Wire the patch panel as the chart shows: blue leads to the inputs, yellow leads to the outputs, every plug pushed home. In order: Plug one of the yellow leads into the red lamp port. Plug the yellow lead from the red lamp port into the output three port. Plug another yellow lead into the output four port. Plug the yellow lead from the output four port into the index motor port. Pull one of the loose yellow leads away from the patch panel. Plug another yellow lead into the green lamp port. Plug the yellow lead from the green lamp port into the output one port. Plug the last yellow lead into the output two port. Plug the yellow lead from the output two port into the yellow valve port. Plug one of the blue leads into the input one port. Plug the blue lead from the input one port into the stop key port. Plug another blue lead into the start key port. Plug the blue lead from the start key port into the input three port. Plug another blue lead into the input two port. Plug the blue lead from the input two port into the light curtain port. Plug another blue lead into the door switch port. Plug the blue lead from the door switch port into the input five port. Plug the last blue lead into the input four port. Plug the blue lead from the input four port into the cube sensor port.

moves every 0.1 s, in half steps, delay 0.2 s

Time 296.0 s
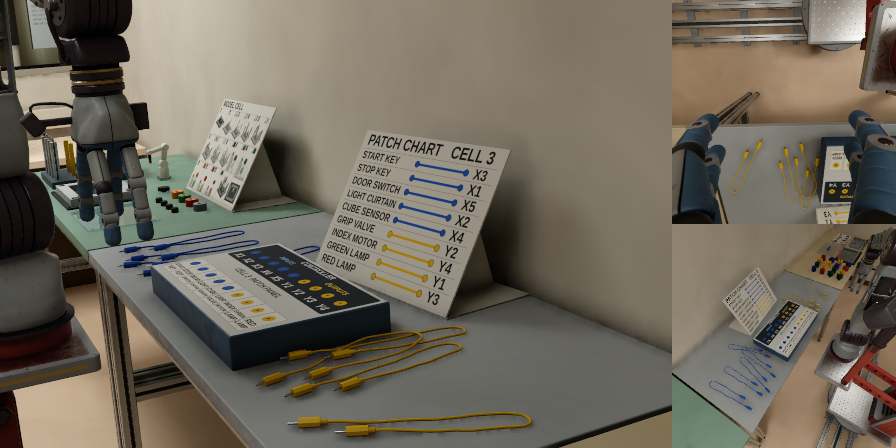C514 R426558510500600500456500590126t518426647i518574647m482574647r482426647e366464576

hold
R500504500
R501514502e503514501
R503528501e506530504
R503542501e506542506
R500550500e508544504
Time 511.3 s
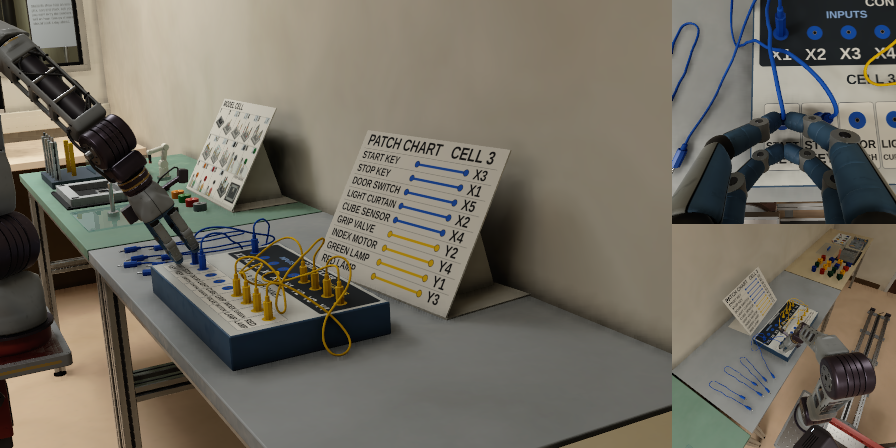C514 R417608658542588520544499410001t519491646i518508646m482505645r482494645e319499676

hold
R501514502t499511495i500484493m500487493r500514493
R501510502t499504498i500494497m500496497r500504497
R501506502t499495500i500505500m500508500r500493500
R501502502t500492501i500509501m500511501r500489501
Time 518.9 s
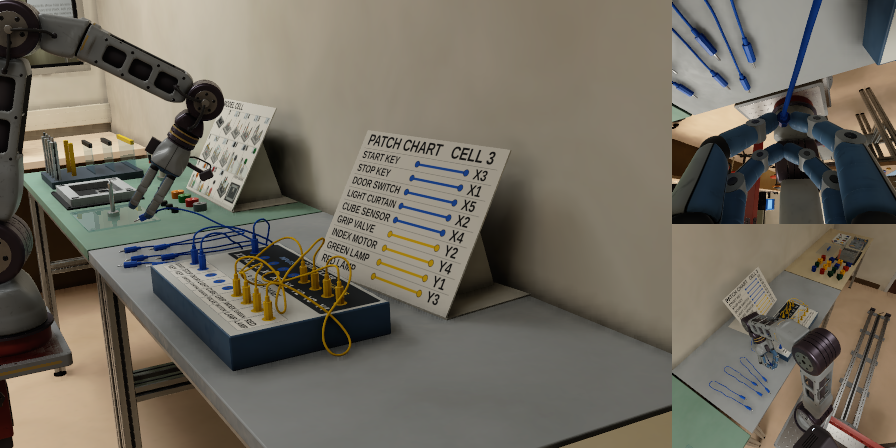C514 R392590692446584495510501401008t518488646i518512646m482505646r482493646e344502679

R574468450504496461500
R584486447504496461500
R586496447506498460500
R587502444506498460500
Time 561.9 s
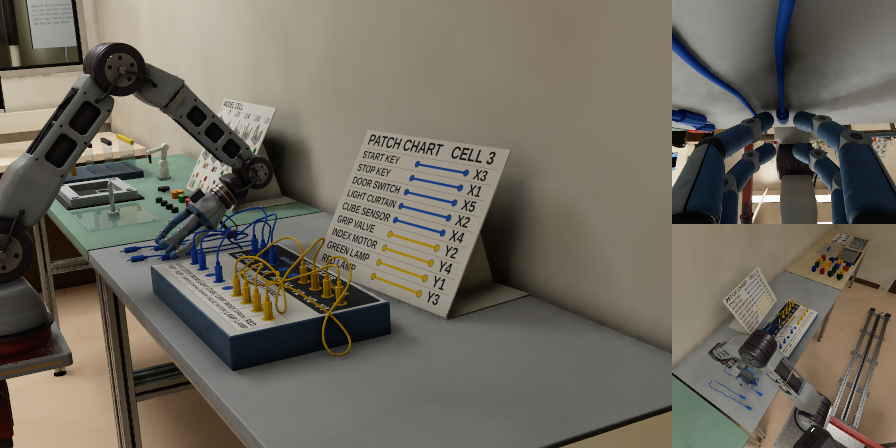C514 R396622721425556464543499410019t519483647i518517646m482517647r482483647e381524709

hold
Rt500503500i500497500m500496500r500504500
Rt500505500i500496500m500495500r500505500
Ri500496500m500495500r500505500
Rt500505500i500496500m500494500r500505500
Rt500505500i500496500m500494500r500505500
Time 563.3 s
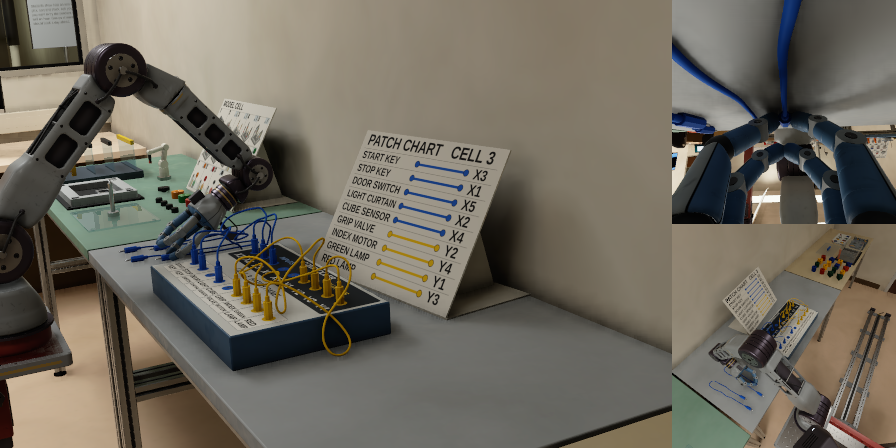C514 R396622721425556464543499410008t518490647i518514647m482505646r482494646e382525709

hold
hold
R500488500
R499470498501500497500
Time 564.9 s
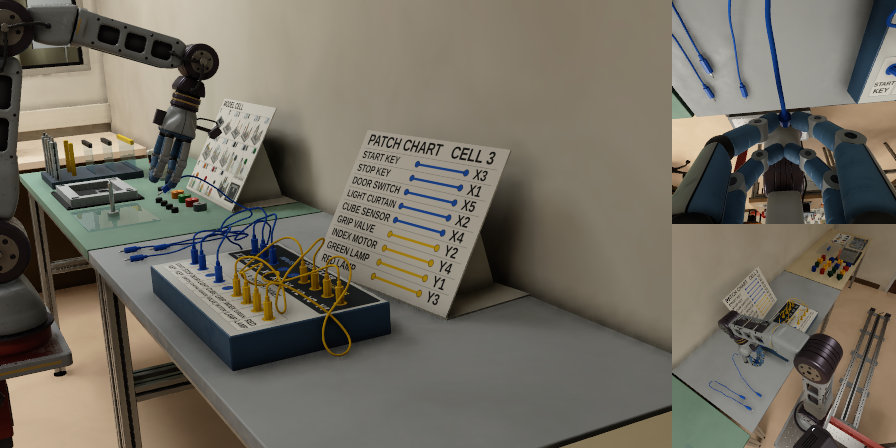C514 R401580705468593484538497407009t518489647i518514647m482506646r482493646e338501682

R542502391513500462500i500489496m500492497r500507497
R542504391513502462500t501508497i500488496m500492496r500508497
R542504391513502462500i500487495m500491495r500509496
R542504391513502462500t500508496
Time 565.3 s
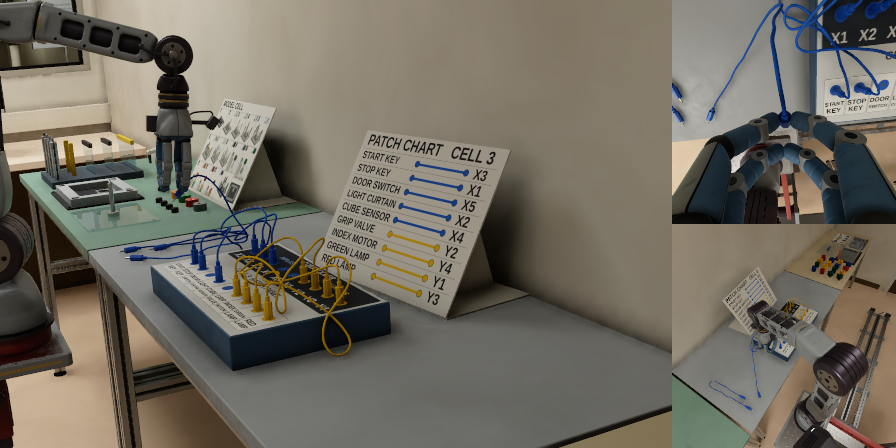C514 R411580683494600495536498407008t518489647i518513647m482505646r482493646e324499676

R543504393515502461500m500491496
R545508395515502461500i500488495
R545518395515502461500
R543532400513502462500
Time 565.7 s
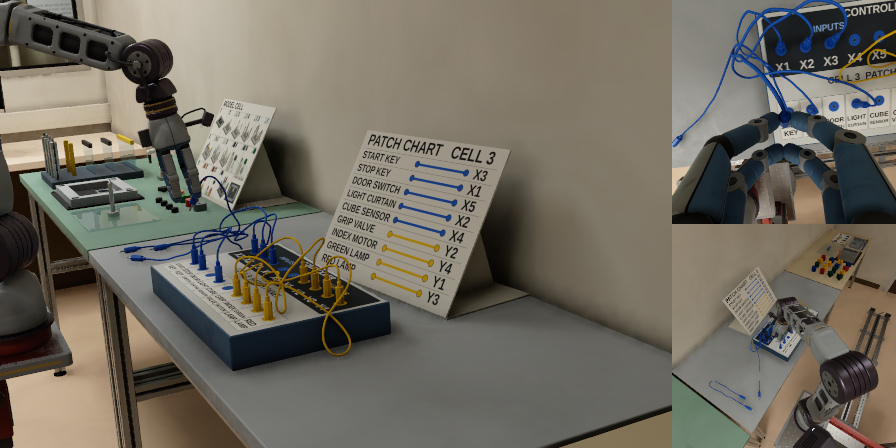C514 R421581661520598506534499406008t518489647i518513647m482505646r482493646e318499676

R535560419513502462500
R523586442512502465500
R512588467508504474500
R504574486504502486500
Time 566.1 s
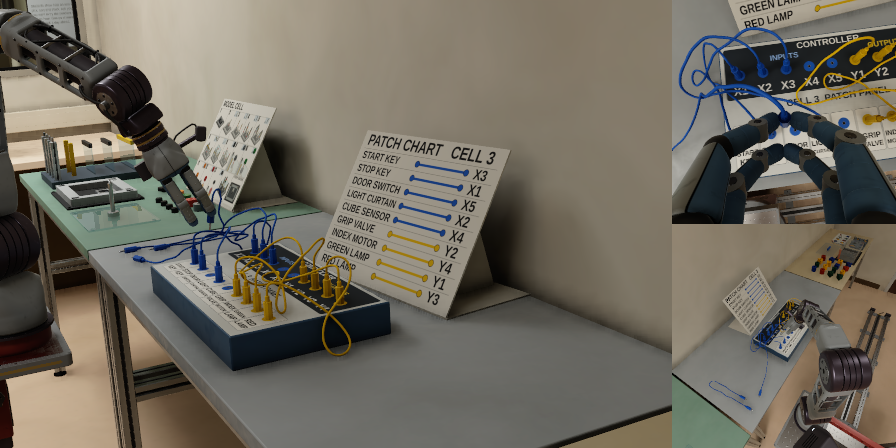C514 R429589643545588516533500406008t518489647i518513647m482505646r482493646e322499675

R501552497
R500534500t500506498i500491497m500494498r500506498
R500516500t500504499i500494498m500497499r500503499
R500506500
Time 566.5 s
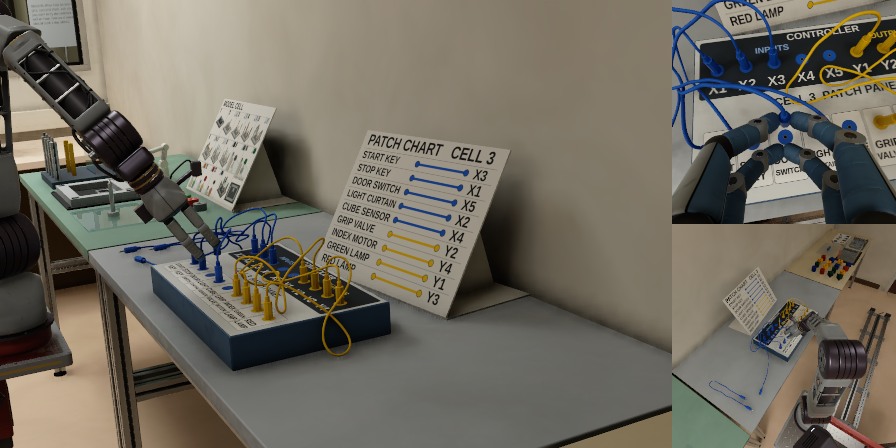C514 R431602640553583518532500405008t518489647i518513647m482505646r482493646e329499670

hold
hold
R492502496504502499500
R484506495506502498500
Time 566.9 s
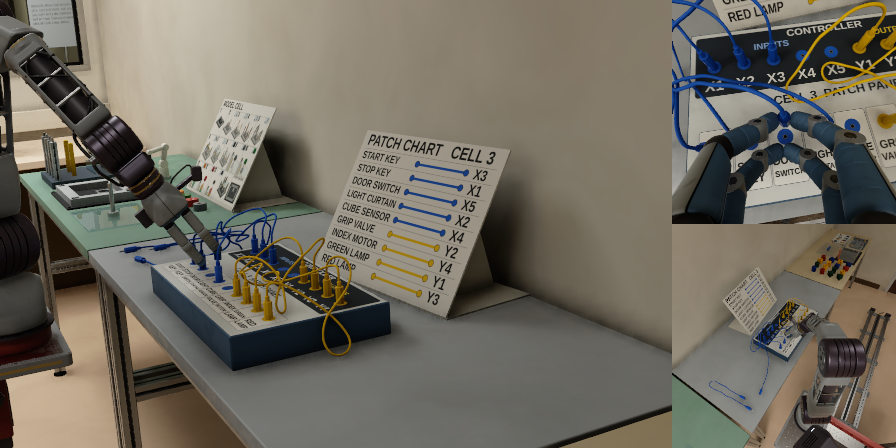C514 R431604640553583518532500405009t518489647i518513647m482506646r482493646e330500670

R481508494507500496500
R484506495
R490508495504500499500
R496510499
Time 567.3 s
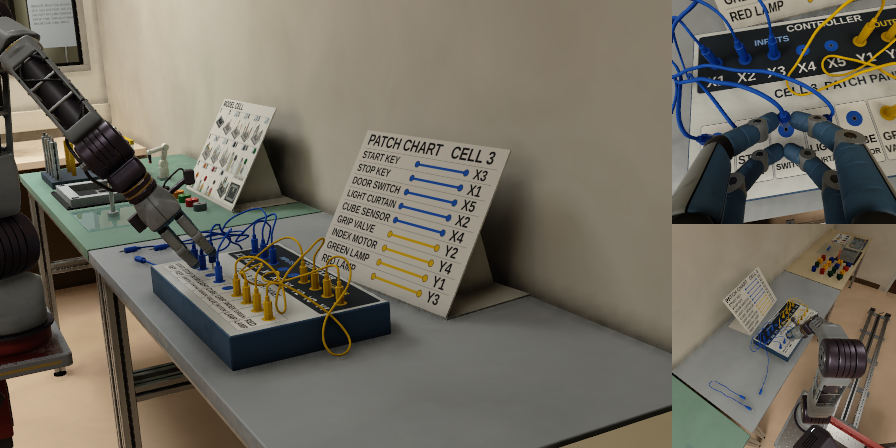C514 R428605639555581520531503405009t518489647i518513647m482506646r482493646e330500669

R500514500
R500514500
R500512500
R500510500
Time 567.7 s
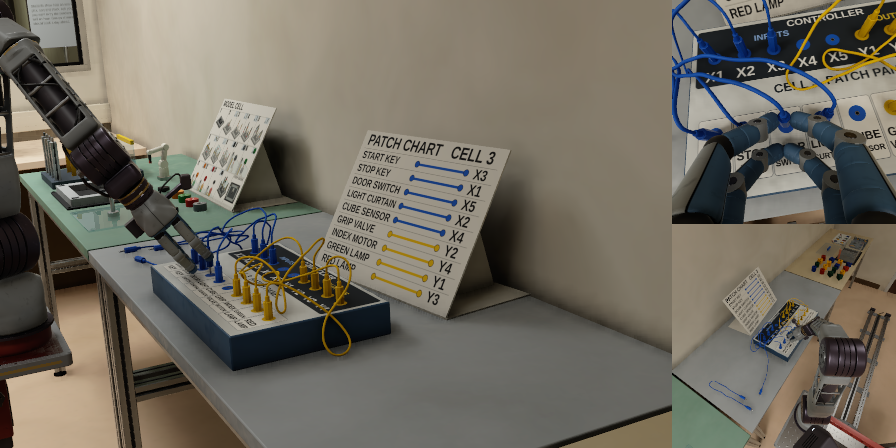C514 R427607638555581521531504405009t518489647i518513647m482506646r482493646e330500669

R500508500
R500508500
R500506500t500506498i501493498m500495498r500505498
Rt500507497i501492497m500494497r500506497
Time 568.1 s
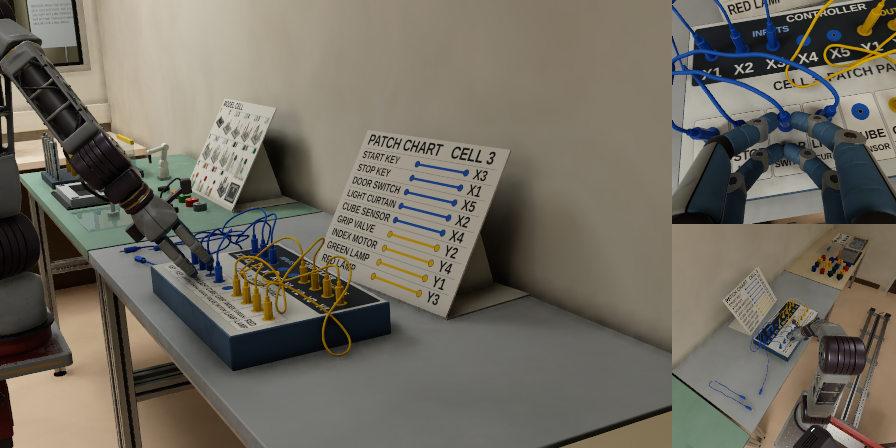C514 R427609638555581521531504405009t518489647i518513647m482506646r482493646e331500668

Rt500508497i501490497m500493497r500508497
Rt500508496i501489495m500492496
Rt500506497i500491496m500494497r500507497
R501500502497500505500t500502499i500497499m500498499r500502499
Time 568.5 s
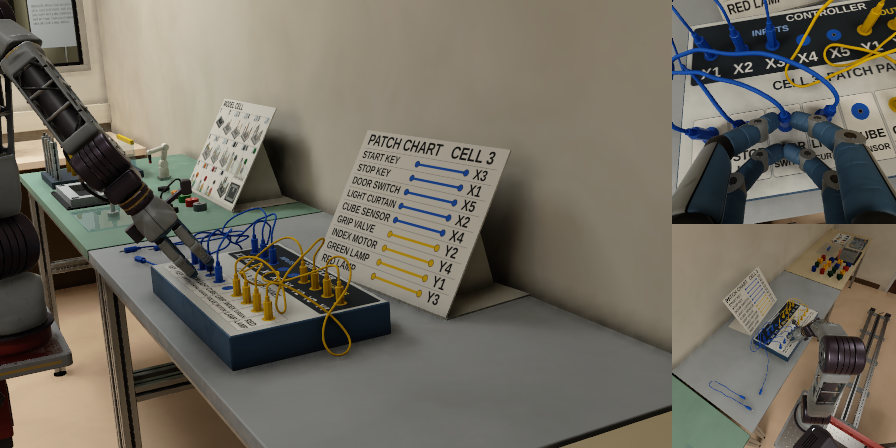C514 R427609638555581521531504405008t518489647i518513647m482505646r482493646e332500668

R503496501495500510500t500499500i500501500m500501500r500499500
R504494501492502513500
R504490499492502513500t500499500i500501500m500501500r500499500
R504484501494502513500t500499500i500501500m500501500r500499500
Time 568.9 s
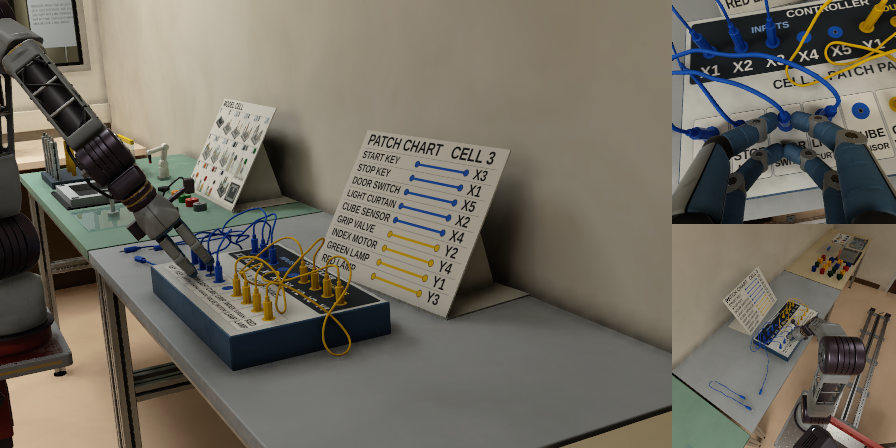C514 R427608638550584518531502405011t518488647i518515647m482507646r482492646e331500668

R504480501494502513500t500497500i500503500m500503500r500497500
R502486499i500503500r500497500
Ri500502500m500505500r500496500
Rt500500499i500499500m500505500r500496500
